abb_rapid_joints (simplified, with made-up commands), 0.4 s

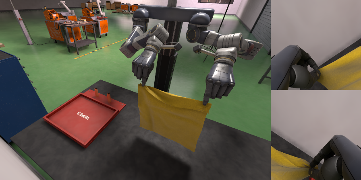R joints -15 75 -47 59 7 -84 52, 655 102 360, 30 0 -95, 95 -1 30, 0, tips 13 30 124, 18 44 123, 7 45 62, -10 43 56, -22 42 51. L joints 63 87 -75 85 65 -54 25, 638 347 361, 30 0 -95, -95 1 -30, 0, tips 16 -49 121, 16 -62 124, 6 -45 63, -10 -43 56, -22 -42 51. Torso joints 650. Base. Camera 1064 283 654, -71 -37 -59, -48 88 3
T_ROB_R: MoveAbsJ [-15.3,75.5,-46.7,59.2,6.6,-83.7,51.5], v10, fine, tool0;
T_ROB_R: g_MoveTo 0.0;
T_ROB_R: Set_thumb [13.4,30.4,124.1];
T_ROB_R: Set_index [17.9,44.4,123.3];
T_ROB_R: Set_middle [6.6,45.1,62.4];
T_ROB_R: Set_ring [-9.7,42.6,56.0];
T_ROB_R: Set_little [-21.8,42.1,51.2];
T_ROB_L: MoveAbsJ [62.5,87.3,-75.3,84.7,64.7,-53.7,24.9], v10, fine, tool0;
T_ROB_L: g_MoveTo 0.0;
T_ROB_L: Set_thumb [15.5,-49.1,121.1];
T_ROB_L: Set_index [15.7,-62.4,124.3];
T_ROB_L: Set_middle [6.2,-44.8,62.6];
T_ROB_L: Set_ring [-10.0,-43.1,55.8];
T_ROB_L: Set_little [-22.0,-41.8,50.6];
Set_torso [650.1];
Set_base [0.0,0.0,0.0];

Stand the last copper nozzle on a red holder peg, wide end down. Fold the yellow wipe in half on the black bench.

T_ROB_R: Set_thumb [16.4,48.3,118.3];
T_ROB_R: Set_index [20.1,30.4,116.0];
T_ROB_R: Set_middle [6.6,44.8,63.1];
T_ROB_R: Set_ring [-9.8,42.8,55.9];
T_ROB_R: Set_little [-21.2,41.3,51.5];
T_ROB_L: Set_thumb [16.7,-60.3,116.0];
T_ROB_L: Set_index [17.8,-49.0,119.2];
T_ROB_L: Set_ring [-10.2,-43.3,55.7];
T_ROB_L: Set_little [-21.6,-41.8,50.5];
